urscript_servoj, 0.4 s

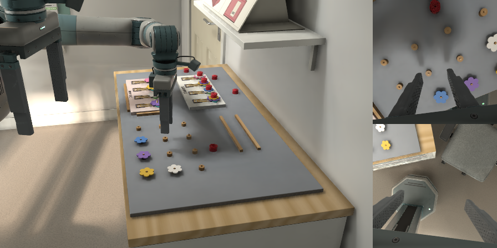R joints 119 46 -83 129 -56 98 -93, 397 -196 311, 0 0 -100, 0 -100 0, 128. L joints 76 44 -72 117 85 -102 73, 535 216 79, -1 1 -100, 4 -100 -1, 52. Torso joints 691. Base. Camera 753 -792 616, -14 88 -46, 99 15 -1
servoj([2.0798, 0.8011, -1.4437, 2.2576, -0.9811, 1.7110, -1.6198]) # right
rq_move(0) # right
servoj([1.3262, 0.7695, -1.2619, 2.0364, 1.4774, -1.7776, 1.2676]) # left
rq_move(152) # left
set_torso([0.691])
set_base([0.000, 0.000, 0.0000])

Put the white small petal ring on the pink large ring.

servoj([2.0803, 0.8016, -1.4431, 2.2573, -0.9797, 1.7109, -1.6200]) # right
servoj([1.3967, 0.5166, -1.3562, 1.8649, 1.4612, -1.7362, 1.3907]) # left
set_base([0.000, 0.000, -0.0001])
